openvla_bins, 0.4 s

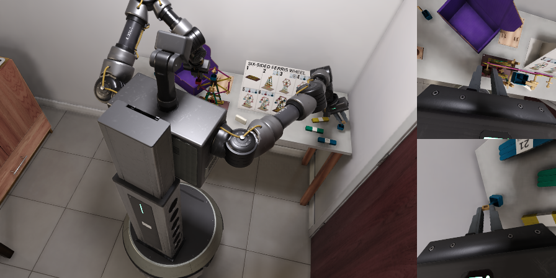R 654 -92 1480, 61 63 48, -74 24 63, 15. L -48 -299 1426, 4 26 96, 98 20 -9, 21. Base. Camera 1174, 5 -60 -80

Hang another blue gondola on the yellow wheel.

117 119 121 96 51 108 29 128 128 128 128 128 128 43 128 128 128
